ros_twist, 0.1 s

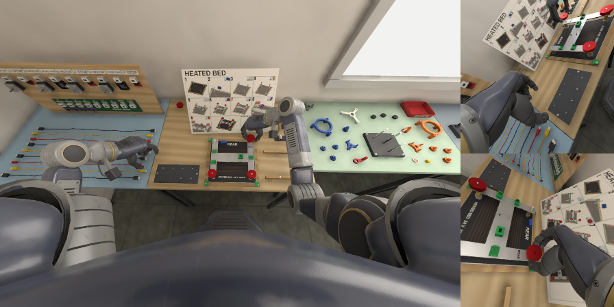R 488 -97 81, -6 0 -100, 38 93 -2, 30, tips 16 23 124, 24 69 125, 6 67 125, -10 43 56, -22 42 51. L 345 313 151, 1 0 -100, -81 58 0, 39, tips 15 -9 124, 15 -83 126, 6 -44 74, -10 -40 66, -21 -39 59. Base. Head 0 63. Camera 96 1 685, 45 0 -89, 0 -100 0

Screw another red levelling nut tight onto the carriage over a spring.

right_twist: {linear: {x: -0.003, y: -0.008, z: 0.005}, angular: {x: -0.01, y: 0.24, z: 0.01}}
right_gripper: {position: 0.015}
right_thumb: {thumb_x: 0.000, thumb_y: 0.000, thumb_z: 0.000}
right_index: {index_x: 0.000, index_y: 0.000, index_z: 0.000}
right_middle: {middle_x: 0.000, middle_y: 0.000, middle_z: 0.000}
right_ring: {ring_x: 0.000, ring_y: 0.000, ring_z: 0.000}
right_little: {little_x: 0.000, little_y: 0.000, little_z: 0.000}
left_twist: {linear: {x: 0.000, y: 0.000, z: 0.000}, angular: {x: 0.00, y: 0.00, z: 0.00}}
left_gripper: {position: 0.039}
left_thumb: {thumb_x: 0.000, thumb_y: 0.000, thumb_z: 0.000}
left_index: {index_x: 0.000, index_y: 0.000, index_z: 0.000}
left_middle: {middle_x: 0.000, middle_y: 0.000, middle_z: 0.000}
left_ring: {ring_x: 0.000, ring_y: 0.000, ring_z: 0.000}
left_little: {little_x: 0.000, little_y: 0.000, little_z: 0.000}
cmd_vel: {linear: {x: 0.000, y: 0.000}, angular: {z: 0.00}}
head: {pan: 0.00, tilt: 0.00}
